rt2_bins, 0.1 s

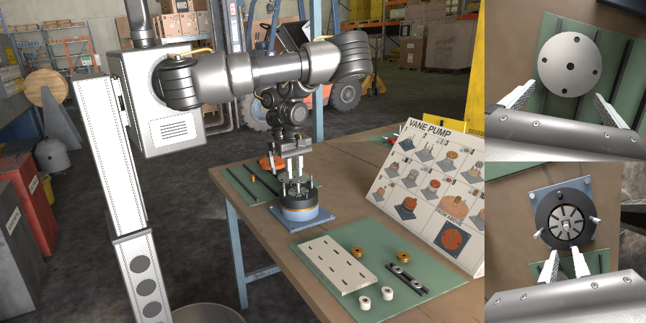R 413 -174 125, 1 4 -100, -99 10 0, 26. L 525 44 41, -2 -24 -97, -100 10 0, 110. Base. Camera -148 -1005 575, 39 85 -37, 89 -45 -11

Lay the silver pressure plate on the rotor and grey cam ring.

0 140 141 123 133 129 128 101 128 128 128 128 128 128 0 128 128 128
